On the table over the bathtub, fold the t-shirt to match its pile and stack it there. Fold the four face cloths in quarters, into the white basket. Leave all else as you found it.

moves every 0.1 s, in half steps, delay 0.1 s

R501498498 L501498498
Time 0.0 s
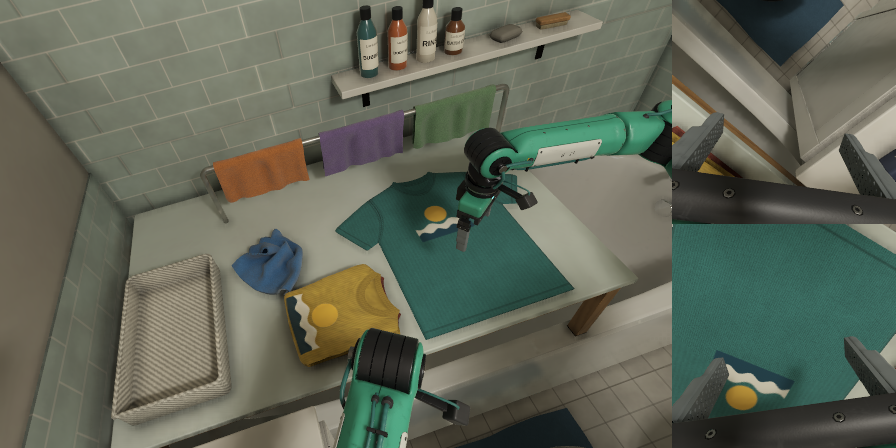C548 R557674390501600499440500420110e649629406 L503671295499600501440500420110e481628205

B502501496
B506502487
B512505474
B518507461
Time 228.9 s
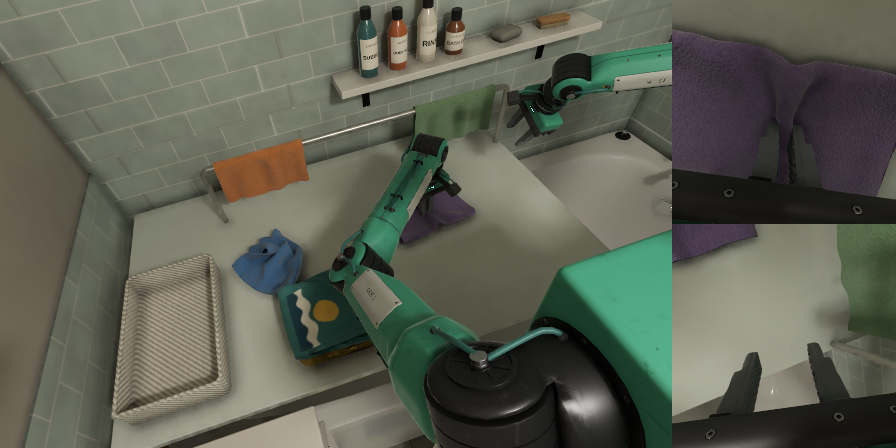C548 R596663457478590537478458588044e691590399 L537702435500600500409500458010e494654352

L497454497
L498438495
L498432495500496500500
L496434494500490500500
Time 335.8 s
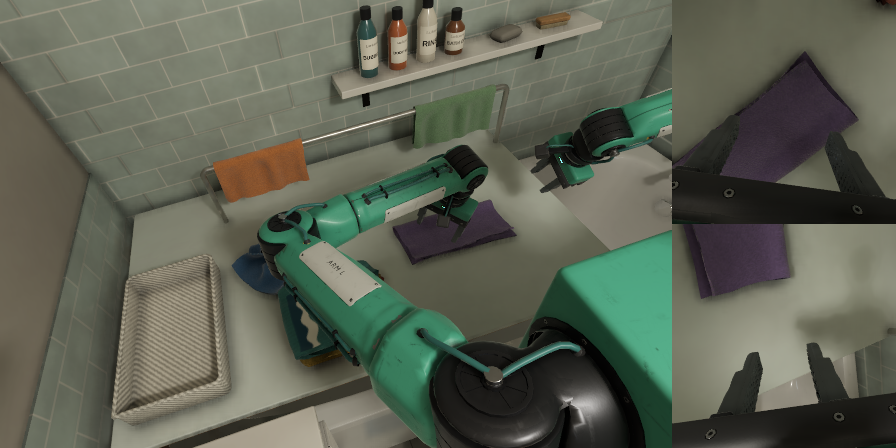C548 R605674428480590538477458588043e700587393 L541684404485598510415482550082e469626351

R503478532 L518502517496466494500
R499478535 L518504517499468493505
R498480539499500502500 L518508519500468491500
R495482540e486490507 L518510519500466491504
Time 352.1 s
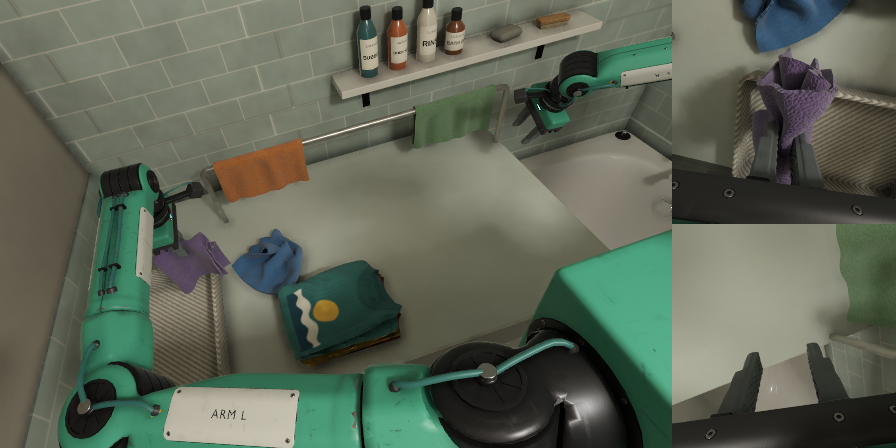C548 R600663459478590537477459588043e691583398 L390655376495598517529518406012e427611280

L415520494517496506500
L426530499523496508500
L446548504530498512500
L467560505532500512500
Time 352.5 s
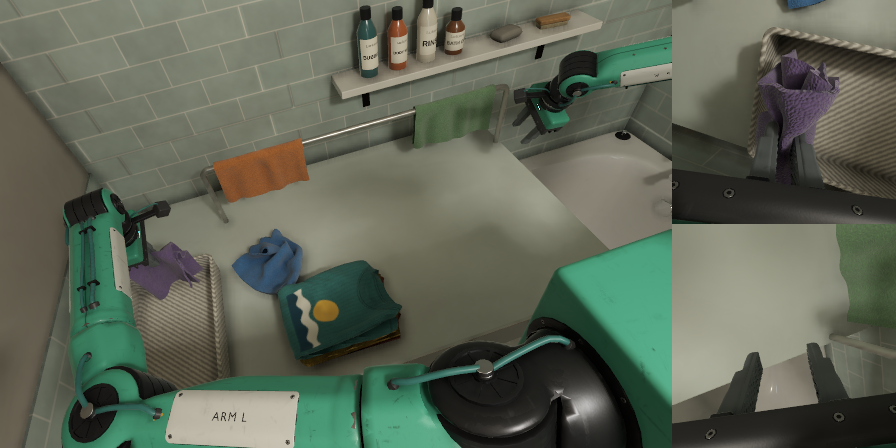C548 R600663459478590537477459588043e691583398 L375664377490594534529535411012e427614278

L485556504526500510500
L497542505519500507500
L501522503512500503500
hold
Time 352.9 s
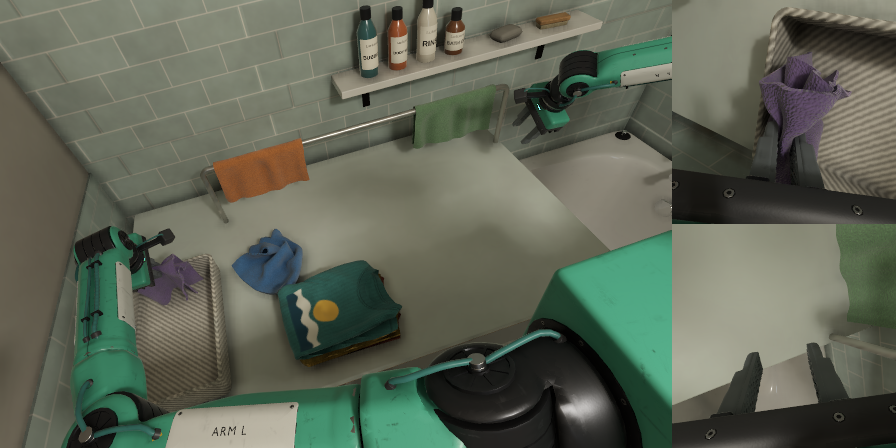C548 R600663459478590537477459588043e691583398 L373673378486589544527546416012e427616272

hold
hold
L503496499502500501500
hold
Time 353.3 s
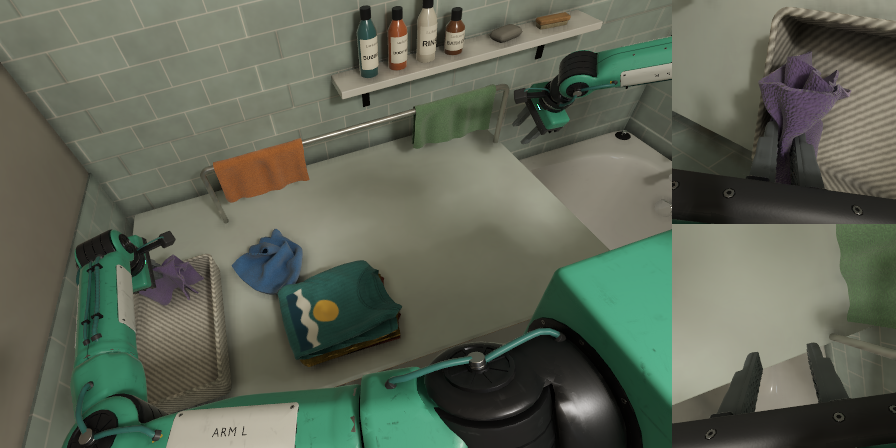C548 R600663459478590537477459588043e691583398 L373673378486589544527547416012e427616272

hold
hold
L504496500502500501500
L505500498504500502500
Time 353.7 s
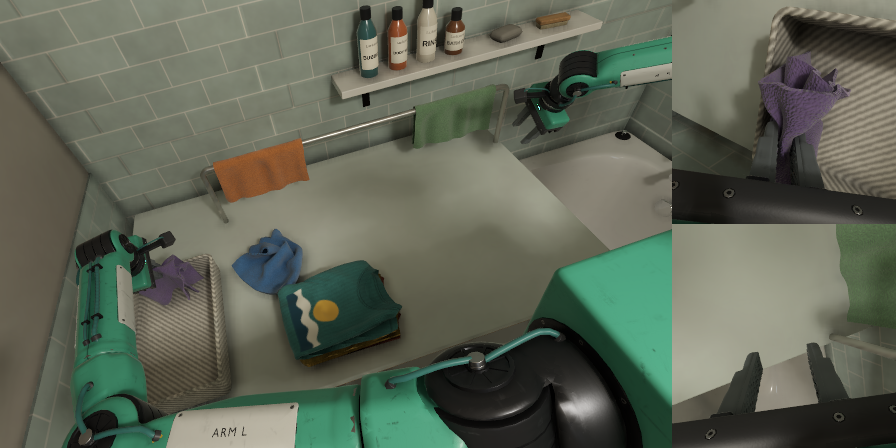C548 R600663459478590537477459588043e691583398 L373673378486588545527547416012e427616272

L504506495505500503500
L506514492510500502500
L508522488514500504500
L508524484515500505500
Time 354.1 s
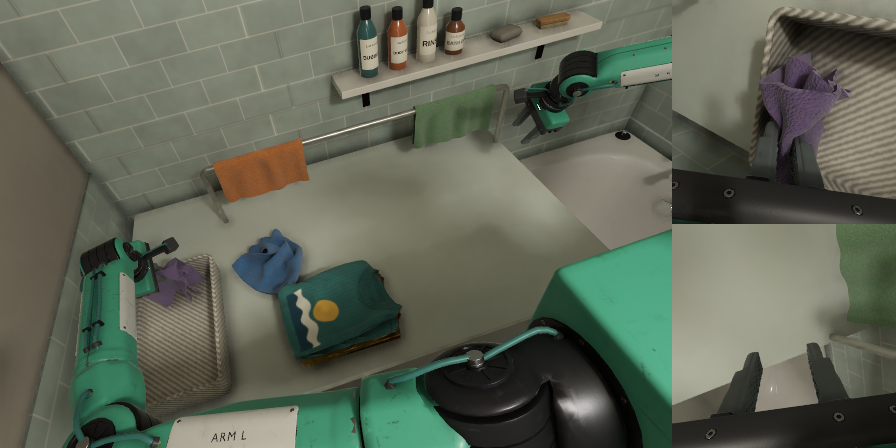C548 R600663459478590537477459588043e691583398 L374676376485585550526552419012e427616268

L509524484515500505500
L509524484513500506500
L508526484511500505500
L508524482512500503500
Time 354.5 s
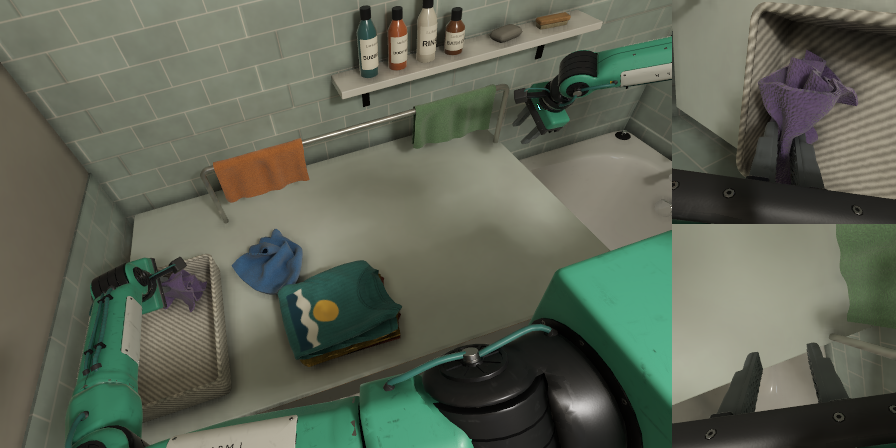C548 R600663459478590537477459588043e691583398 L375682373482580557524560424012e428615261

L507524479510500502500
L510524478507500503500
L508522477507500503500
L510522478508500502500
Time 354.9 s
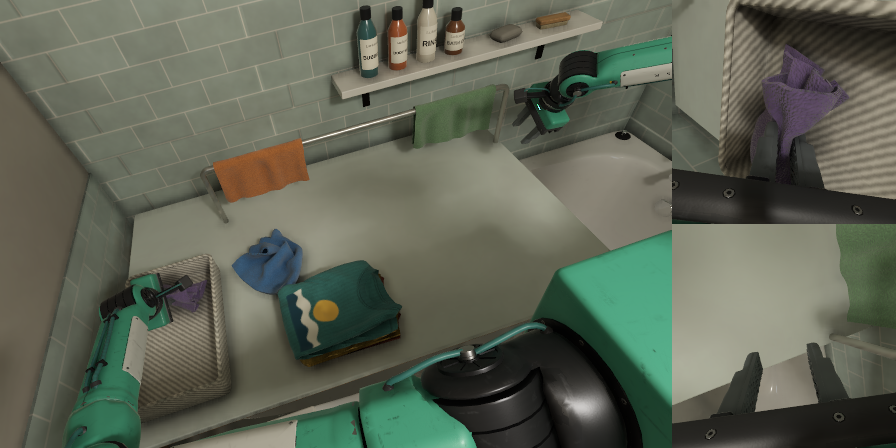C548 R600663459478590537477459588043e691583398 L377689368480576562523565428012e428613257

L511522476508500502500
L509520476505500503500
L510520474
L512520475
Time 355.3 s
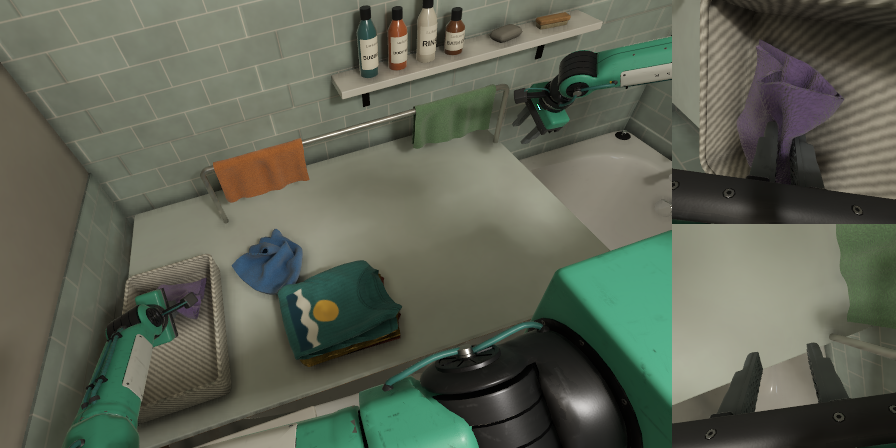C548 R600663459478590537477459588043e691583398 L378694364480574564522567429012e429612254

L510520474
L509516476502500501500
L508510482
L508506488
